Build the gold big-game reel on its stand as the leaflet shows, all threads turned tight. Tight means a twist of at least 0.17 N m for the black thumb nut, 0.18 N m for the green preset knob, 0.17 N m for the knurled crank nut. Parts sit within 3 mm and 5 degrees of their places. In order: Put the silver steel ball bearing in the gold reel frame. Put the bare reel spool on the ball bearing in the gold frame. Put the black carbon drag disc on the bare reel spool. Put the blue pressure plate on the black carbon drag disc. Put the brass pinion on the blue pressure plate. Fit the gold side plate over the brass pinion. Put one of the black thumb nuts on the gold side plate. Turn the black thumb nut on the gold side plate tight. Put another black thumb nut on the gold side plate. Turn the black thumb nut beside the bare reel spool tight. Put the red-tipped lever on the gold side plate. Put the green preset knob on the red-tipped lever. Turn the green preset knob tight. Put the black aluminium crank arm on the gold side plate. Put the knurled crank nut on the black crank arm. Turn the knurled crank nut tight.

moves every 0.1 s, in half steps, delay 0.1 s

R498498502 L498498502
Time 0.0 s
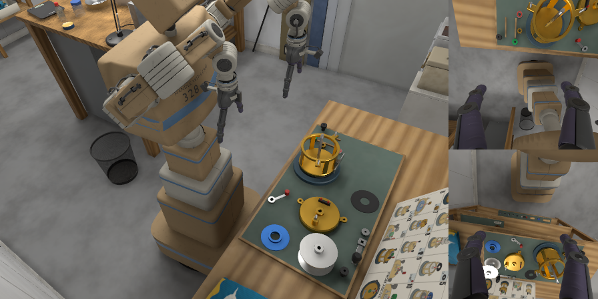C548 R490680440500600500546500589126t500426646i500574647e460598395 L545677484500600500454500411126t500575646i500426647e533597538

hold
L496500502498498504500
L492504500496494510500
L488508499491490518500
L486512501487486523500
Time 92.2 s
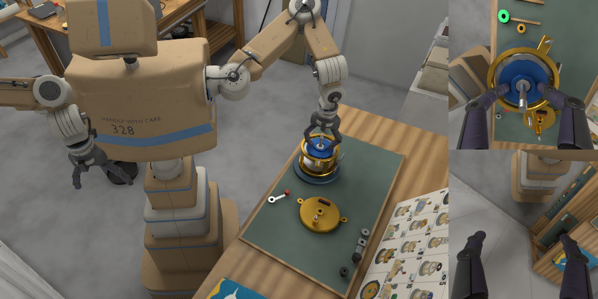C548 R400680387500600500600500501126t500426646i500574647e346598393 L566716444500600500592500460048t500533646i500468646e549618487

L498450502
L498428504
L500420508t500495500i500505500
L507432524
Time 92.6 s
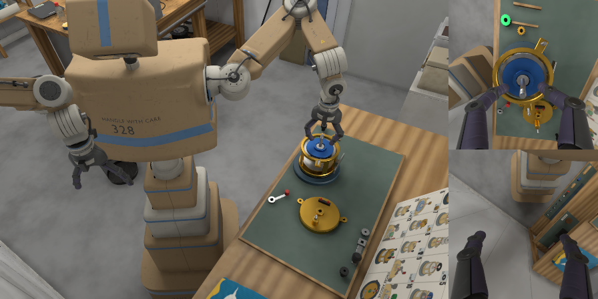C548 R400680387500600500600500501126t500426646i500574647e346598393 L566708444500600500592500460050t500534646i500467646e546614489

L516452545t500495500e467484522
L527478565t500499500i500501500e478520539
L532502580t500495499i500506499e494560550
L536528586t500499500i500501500e502584552
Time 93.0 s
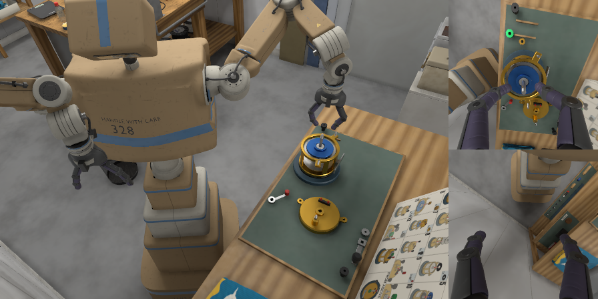C548 R400680387500600500600500501126t500426646i500574647e346598393 L569698452500600500592500460040t500529646i500472646e539611494

L532548580t500495499i500506499e504580538
L523564565t500501500i500500501e503572528
L514574545e505560516
L507584526e508540506
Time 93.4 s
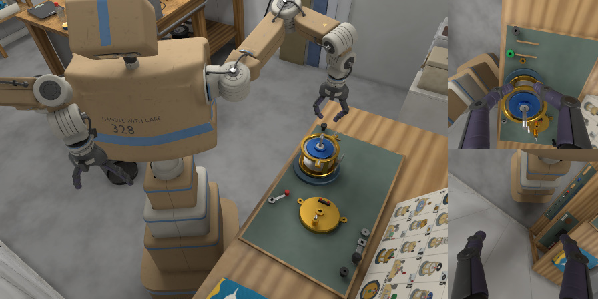C548 R400680387500600500600500502126t500426646i500574647e346598393 L576706467499600499592500460033t500525646i500476646e539627503

L502586510e514516493
L498586502e519508487
L498582502e521512485
L498570502
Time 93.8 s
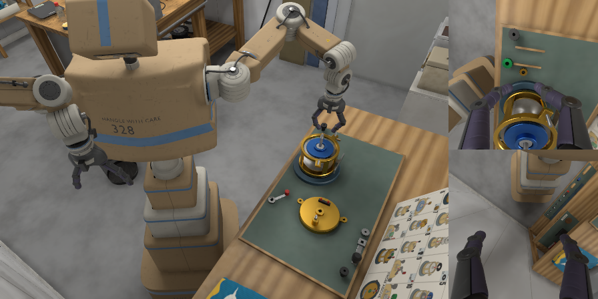C548 R400680387500600500600500501126t500426646i500574647e346598393 L577725470499600500592501460036t500527646i500474647e542632502

L498552502
L498530500
L498514502
L498504502
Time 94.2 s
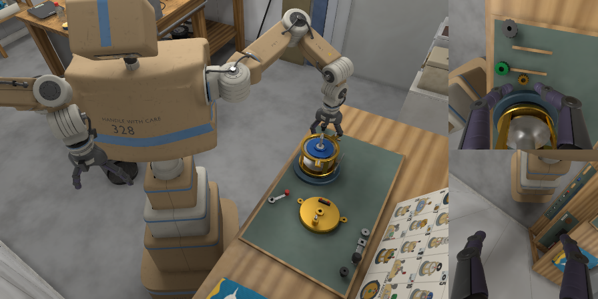C548 R400680387500600500600500501126t500426646i500574647e346598393 L577737470499600500592501460036t500527646i500474647e544637501

L498500502
hold
hold
L498512502
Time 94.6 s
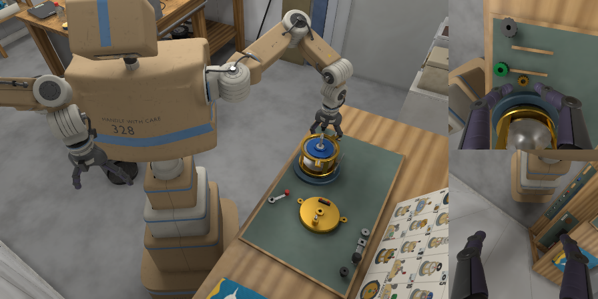C548 R400680387500600500600500501126t500426646i500574647e346598393 L577738470500600500592500460036t500527646i500474647e545637501

L498526502
L498532500
L498528500
L498516502
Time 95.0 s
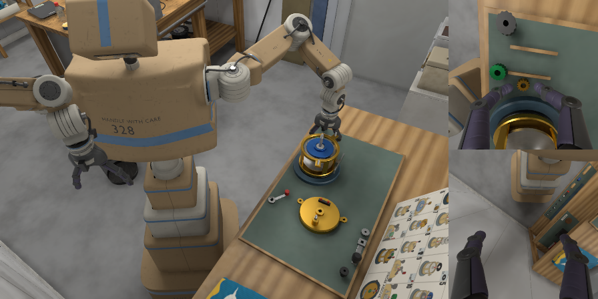C548 R400680387500600500600500501126t500426646i500574647e346598393 L577743470500600500592500460036t500527646i500474647e546640500

hold
hold
Lt500495500i500506500
Lt500489500i500512500
Lt500489500
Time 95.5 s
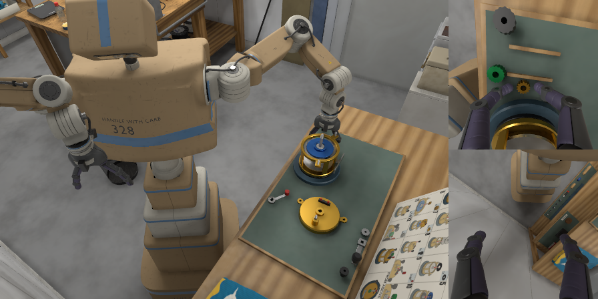C548 R400680387500600500600500501126t500426646i500574647e346598393 L577745470500600500592500460035t500526646i500475647e546641500

Lt500498500i500504499
Lt500494497i500512495
Lt500488495i500521491
Lt500484493i500524489
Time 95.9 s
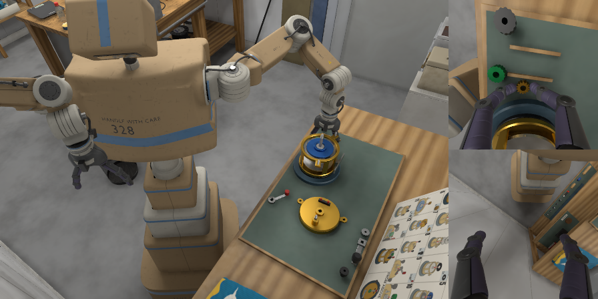C548 R400680387500600500600500501126t500426646i500574647e346598393 L577745470500600500592500460020t500519646i500482647e546641500

Li500522491
hold
Lt500485494
hold
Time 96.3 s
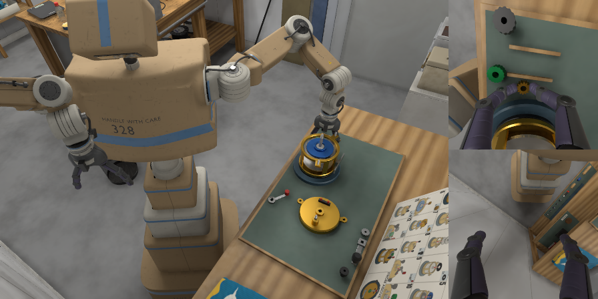C548 R400680387500600500600500501126t500426646i500574647e346598393 L577745470500600500592500460017t500518645i500483646e546642500

L498494502
L498472502
L498444502
L498408502e479450511
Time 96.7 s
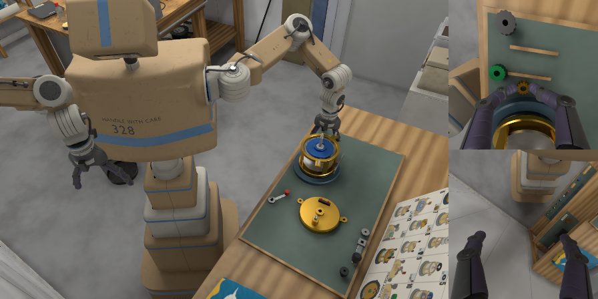C548 R400680387500600500600500501126t500426646i500574647e346598393 L577742470500600500592500460017t500517645i500483646e546640500

L498384500
L498390500
L498408500
L498422498e487510513
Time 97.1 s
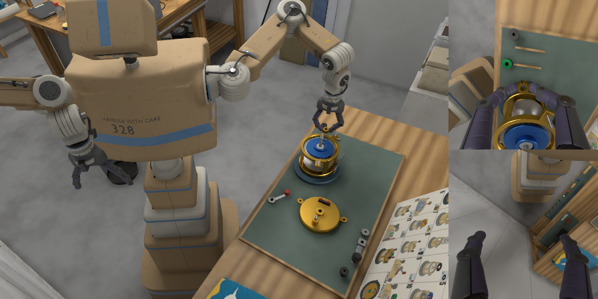C548 R400680387500600500600500501126t500426646i500574647e346598393 L577721470500600500592500460017t500517645i500483646e541628502

L493424484e495526514
L484422467e500494498
L473422443e503434470
L464428420e502410454
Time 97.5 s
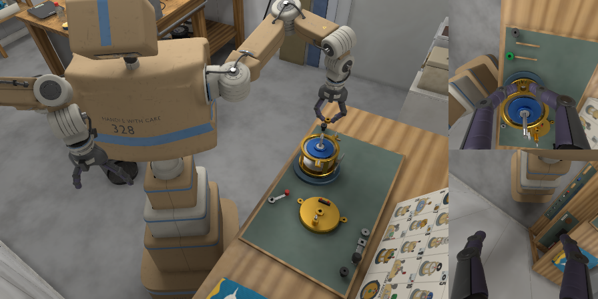C548 R400680387500600500600500501126t500426646i500574647e346598393 L575706466501600500592500460017t500517645i500483646e539627503

L458444408e507414444
L458464410e514442449
L469486432
L482502459
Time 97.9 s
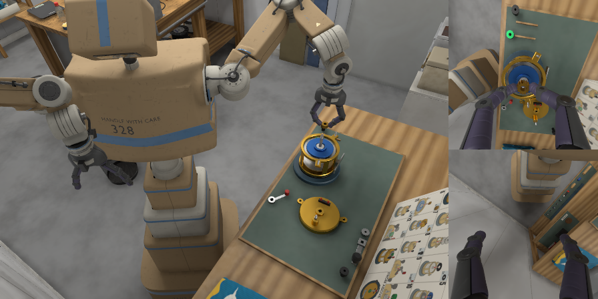C548 R400680387500600500600500501126t500426646i500574647e346598393 L567696448500600501592500460017t500517645i500483646e540611493

L491508482
L494508494
L496506500
L498504502
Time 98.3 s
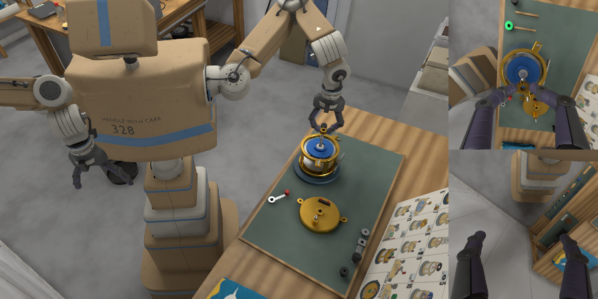C548 R400680387500600500600500502126t500426646i500574647e346598393 L566698444500600500592500460017t500517645i500483646e543612490

L498502502
hold
L498498502
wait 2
L498498502
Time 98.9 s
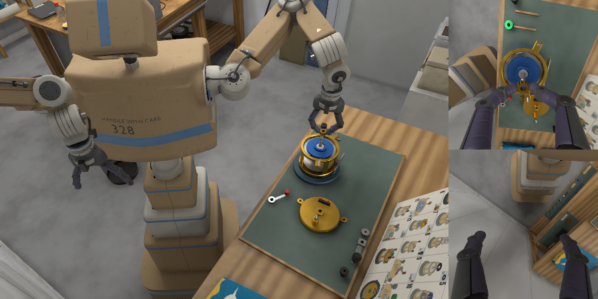C548 R400680387500600500600500501126t500426646i500574647e346598393 L566699444500600500592500460017t500517645i500483646e544612490

L498500502
L498502502
L498504502
L498508502
L498508502
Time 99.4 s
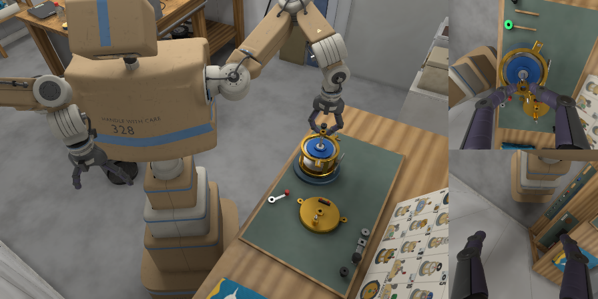C548 R400680387500600500600500501126t500426646i500574647e346598393 L566700444500600500592500460017t500517645i500483646e544613490

L498508502
L498508502
L498506502
L498502502
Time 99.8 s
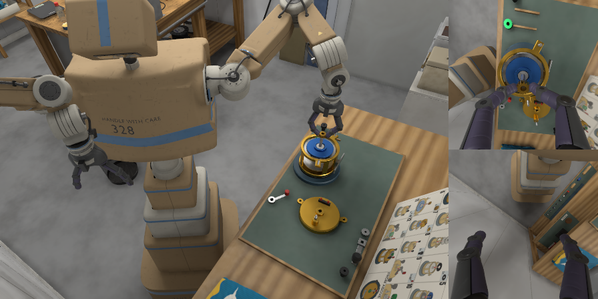C548 R400680387500600500600500501126t500426646i500574647e346598393 L566702444500600500592500460017t500517645i500483646e545614490

hold
hold
L498506502
L498514502
